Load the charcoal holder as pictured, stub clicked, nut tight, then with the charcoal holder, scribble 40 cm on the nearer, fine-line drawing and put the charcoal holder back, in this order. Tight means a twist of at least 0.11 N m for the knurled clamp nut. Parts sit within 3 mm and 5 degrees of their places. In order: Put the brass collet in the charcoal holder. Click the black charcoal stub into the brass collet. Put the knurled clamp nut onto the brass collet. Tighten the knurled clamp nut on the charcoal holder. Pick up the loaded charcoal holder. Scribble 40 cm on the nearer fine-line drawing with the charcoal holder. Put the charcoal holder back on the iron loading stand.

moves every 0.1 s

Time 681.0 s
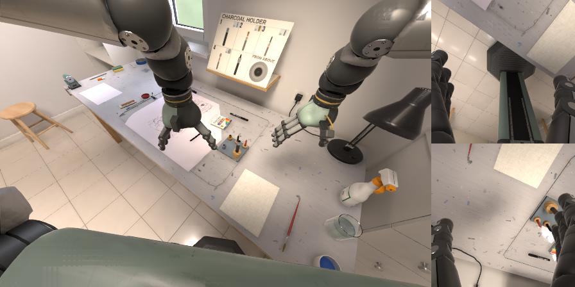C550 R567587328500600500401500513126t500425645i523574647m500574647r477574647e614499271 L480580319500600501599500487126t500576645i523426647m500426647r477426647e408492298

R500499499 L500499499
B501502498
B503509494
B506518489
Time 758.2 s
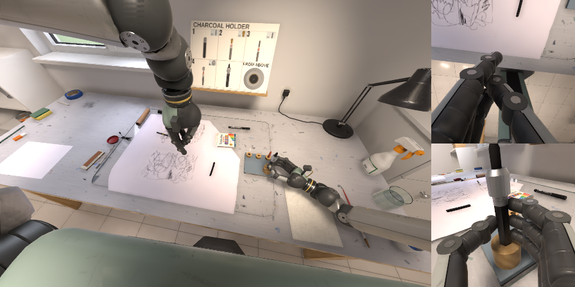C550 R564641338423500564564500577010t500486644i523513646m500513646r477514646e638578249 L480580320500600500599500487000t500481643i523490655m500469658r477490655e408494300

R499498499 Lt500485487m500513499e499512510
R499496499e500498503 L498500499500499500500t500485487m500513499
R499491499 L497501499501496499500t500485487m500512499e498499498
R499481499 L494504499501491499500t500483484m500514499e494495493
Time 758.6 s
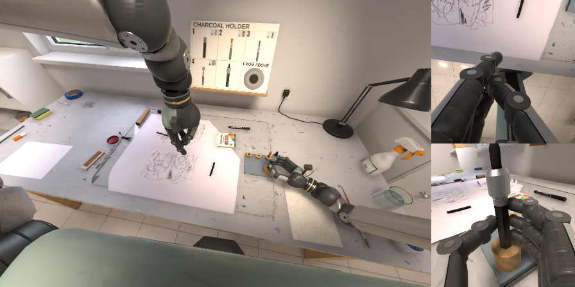C550 R564638338423500564564501577010t500486644i523513646m500513646r477514646e638576249 L479581320501600501600499491000t500479642i523490655m500468658r477490655e406496301

R499473499 L490507499501485498500t500486486m500513500e490498491
R499467500 L486510499502479496500t500485485e482506493
R496466500501500499500 L483512500502473495500t500486486m500513500e476513496
R490470501504500496500 L482514500501470494500t500488488m500512500e473518497
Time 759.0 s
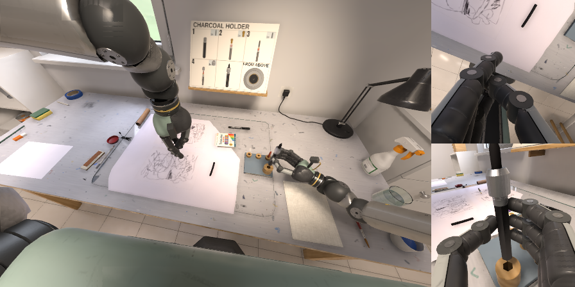C550 R563625338423501564564499577010t500486644i523513646m500513646r477514646e642569244 L473586320506600504597493525000t500479640i523490655m500466658r477490655e399498299

R482478502507499493500 L481515500501469494500t500486486e473520496
R470487504513497488500 L481515500501469494500t500487487m500511500e473519493
R458495505518496483500 L481515500500469493500t500486487
R450498506521496479500 L481515500499469493500t500487488m500510500
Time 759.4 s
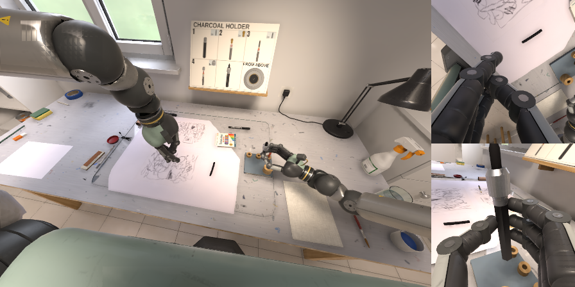C550 R548621340421503561558469576010t500486644i523513646m500513646r477514646e641567247 L466593321513599509573484566000t500480640i523490655m500467658r477490655e387507296

R447499507523496478500 L481515500499468493500m500510500
R447498506523495478500e486505537 L482514499499469492500m500509500
R447498506524495478500e483504540 L482514499498469491500t500488489
R446498506524495479500e480506540 L482515500497469491500m500508499
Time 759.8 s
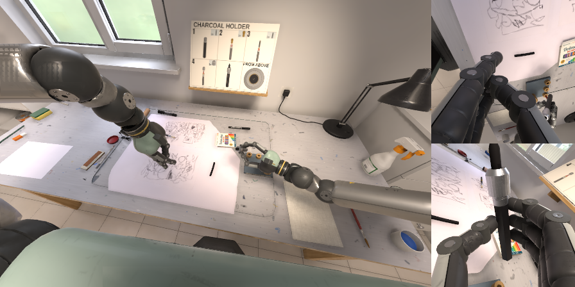C550 R526620343419508558536429560010t500486644i523513646m500513646r477514646e636570262 L458599321520597514533480592000t500480640i523490655m500467658r477490655e375518290

R450500506522495481500e479507537 L483514500497472492500m500508499
R468499504515496487500 L489509500498482495500t500488490m500509499
R485499501508498493500 L495504499499491498500m500509498
R493499500504499496500 L499501498499495499500t500486489e497510501
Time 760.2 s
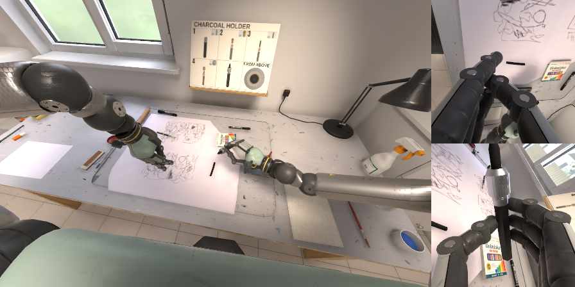C550 R513620345418511556520413546010t500486644i523513646m500513646r477514646e630572273 L454603322524596516508482598000t500480640i523490655m500469658r477490655e369526284

R493499499503499497500 L502501498500496499500t500487490m500506498e497522507
R493499500503499497500 L500502500500496498500t500490492m500509498e497532508
R492499501504499497500 L496502500499495498500t500490491m500511499e496536506
R491499501504499497500 L494501500499495499500m500514498e497529504
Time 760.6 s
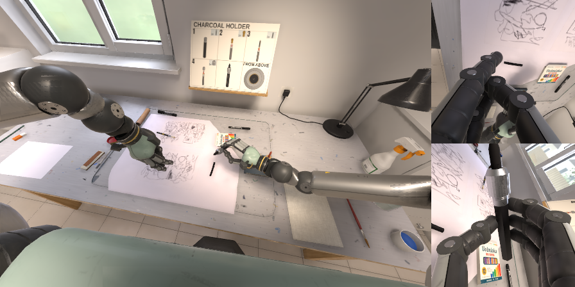C550 R510620346417512555515410541010t500486644i523513646m500513646r477514646e628572276 L453604322525595517501483598000t500477638i523490655m500468656r477490655e367538286

R491499500504499497500 L496502499500495499500t500492492m500510499e499521502
R493499499504499497500 L497501499500495499500m500510500e498518501
R493499499504499497500 L497501499499495499500t500493493
R492499500504499497500 L497502500499495498500t500492492
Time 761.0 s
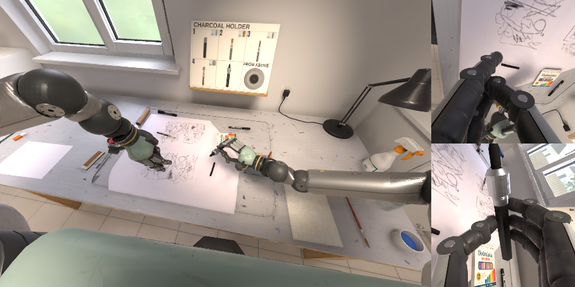C550 R506621346417512555510407536010t500486644i523513646m500513646r477514646e625573279 L452605322526595517493484598000t500477637i523490655m500468657r477490655e366545286

R492499501504499497500 L498502500500496498500e499507496
R488499501505498496500 L497503499499494498500m500511499
R480498502509497493500 L494505499498489497500t500489490m500510500e495513493
R474498503512496490500e491501511 L491506500497485495500t500492493m500511499e493519486
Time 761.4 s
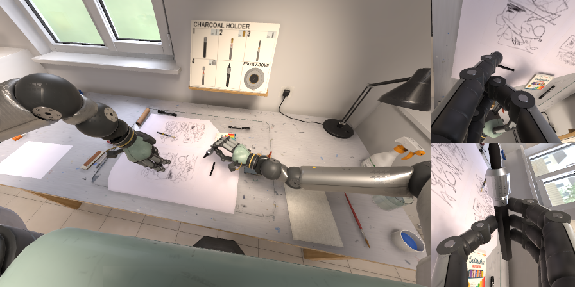C550 R499620347416514553501403526010t500486644i523513646m500513646r477514646e622573283 L450606322528594519479487597000t500477637i523490655m500467657r477490655e364549283

R471499503513496489500e479498522 L489508500497483494500e492520482
R473499502513496490500e477494525 L490508499497484494500t500491492m500510499e493517482
R475499502512497491500e480497520 L492507499498487495500m500511499e494516485
R479499503510497492500e482499515 L494505499498488496500t500493494m500510499e495514488
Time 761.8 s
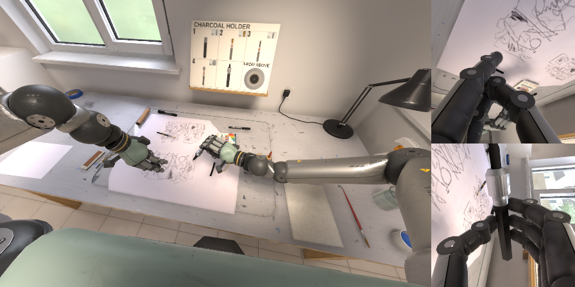C550 R488620348416516551485401507010t500486644i523513646m500513646r477514646e614572291 L446610323531593521458494590000t500476637i523490655m500468656r477490655e361556275

R480499502510496493500e482498515 L495505498498488496500t500492493e496512488
R479499502511496492500 L494506498497488496500t500493493m500510500e494499484
R468498503515495489500 L490509498496483493500t500491492e490476471
R455498505521493485500 L485512499494476490500t500493493m500512500e487456458
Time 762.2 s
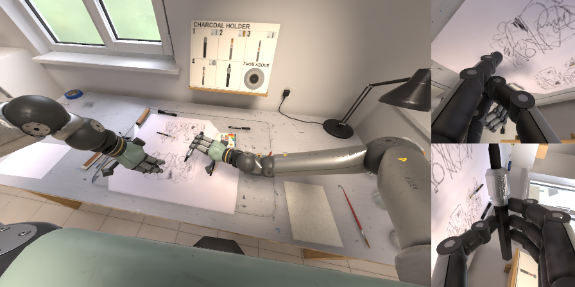C550 R475620350415519549471405485010t500486644i523513646m500513646r477514646e604571299 L442614323534591524437503578000t500476637i523490655m500467657r477490655e358554266

R448499506525491483500 L483514499492472488500t500492492m500510500e492447461
R448499506526490482500 L483514500492471487500m500511499e499450468
R449503506525490483500 L483514501492471486500t500489490e503461474
R451507507524491484500 L483514500491472486500t500492494
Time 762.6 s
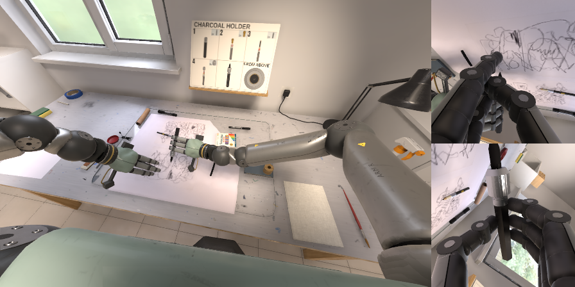C550 R452622353413523544454429447010t500486644i523513646m500513646r477514646e583567310 L434621323540587528414526543000t500476637i523490655m500468657r477490655e357534252

R456513505522492486500 L483514500490473486500t500492494m500511499
R464519503518493488500e455503506 L483515499490473486500t500492493
R478524501511495492500e467509502 L483514500490473485500t500492494m500510499
R490525500506497496500e483519497 L483514500489473485500t500493494
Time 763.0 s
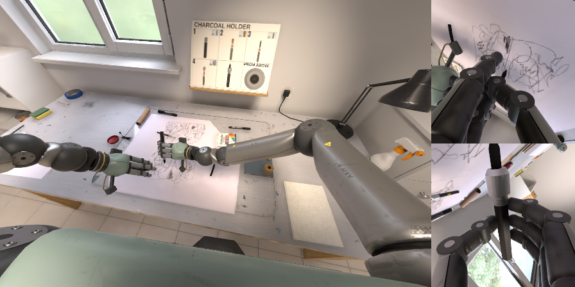C550 R439631355413526541451451428010t500486644i523513646m500513646r477514646e565569313 L427627324547582532413549501000t500476637i523490655m500468656r477490655e358528246

R499523499e495526494 L485516500489475486500m500512498
R501518499e497522494 L487518501489476486500t500492492m500510499
R501512499 L491521503490479487500t500490491
R500505499 L497524504491483489500t500492493m500510500
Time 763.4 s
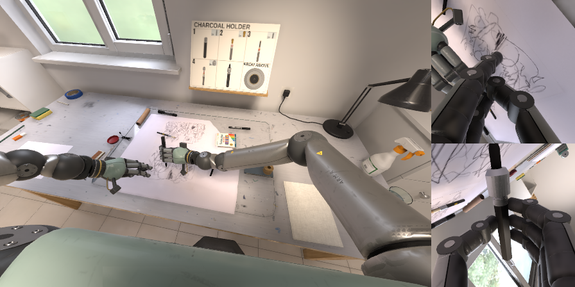C550 R438638355413526541451451428010t500486644i523513646m500513646r477514646e563577310 L422636326552578536430563465000t500475636i523490655m500467656r477490655e357530246

L504527505494489493500
R501500499 L510527506497494497500t500494494
L514525507499497499500t500493493m500512499
L515524506t500493494m500511499
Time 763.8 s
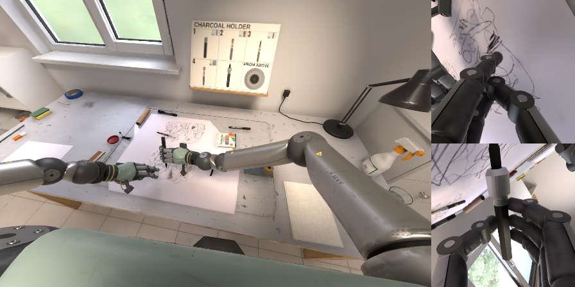C550 R438639355413526541451451428010t500486644i523513646m500513646r477514646e563578310 L426648329553577536437564456000t500476636i523490655m500467656r477490655e356541253

L513520504t500490491m500511499
L509515503t500493494
R501498499 L506508502t500493494
L503503500t500493494m500511499
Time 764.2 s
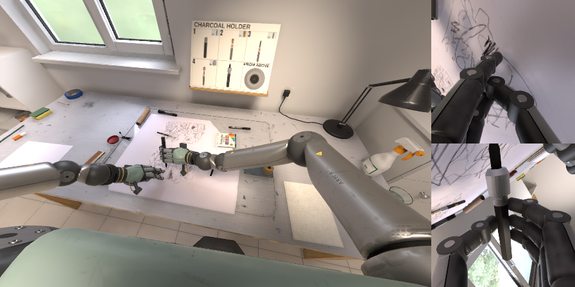C550 R438639355413526541451451428010t500486644i523513646m500513646r477514646e563578310 L429654330553577536437564456000t500475636i523490655m500467656r477490655e356549257

L502500499t500494495
L501500499t500492494
Lt500493494
Lt500491491
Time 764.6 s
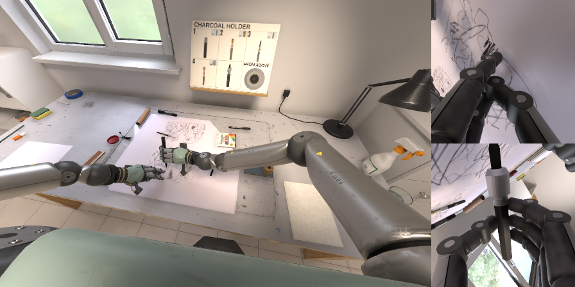C550 R438639355413526541451451428010t500486644i523513646m500513646r477514646e563578310 L430654330553577537437564456000t500475636i523490655m500467656r477490655e356549257

Lt500494494
Lt500493494
R501499498 L501498499
R502499498 L501497498t500491492
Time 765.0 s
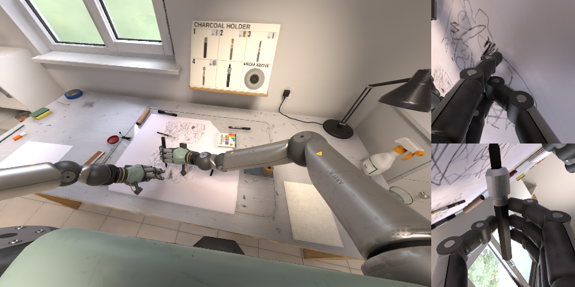C550 R438639355413526541451451428010t500486644i523513646m500513646r477514646e563578310 L430654330553577537437564456000t500475636i523490655m500467656r477490655e356549257

Lt500494494
R502498499 Lt500494494
Lt500493494
Lt500494495
Lt500493495
